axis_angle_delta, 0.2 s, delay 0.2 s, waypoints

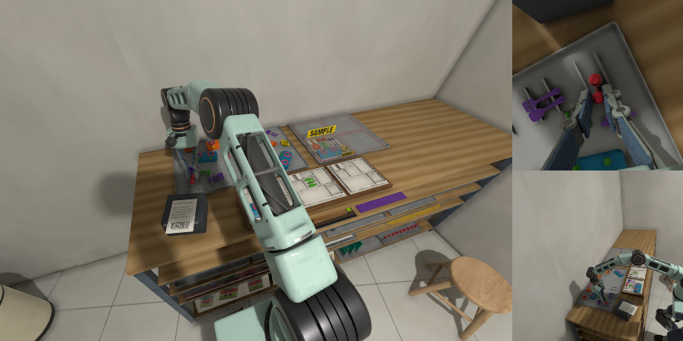R 604 159 37, -23 4 -97, 21 98 -1, 18. Base. Camera -2 108 602, 67 -23 -70, -33 -94 0

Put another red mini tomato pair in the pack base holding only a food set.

position: -3.7 -11.3 4.0; rotation: -0.06 -0.09 -0.99 19.4; gripper: 1.3
base: 0.0 0.0 0.0
